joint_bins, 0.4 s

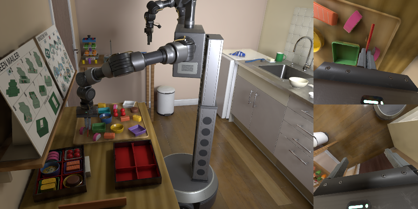R joints -9 127 12 123 -69 30 135, 366 -483 348, 0 0 -100, 0 100 0, 110. L joints 88 45 -116 71 -61 5 47, 582 458 48, 5 2 -100, 95 32 6, 3. Torso joints 820. Base. Camera 79 1567 753, 9 -90 -43, -99 -11 2

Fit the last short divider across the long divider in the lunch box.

126 128 128 127 129 128 127 255 140 159 136 167 108 115 171 0 128 128 128 128
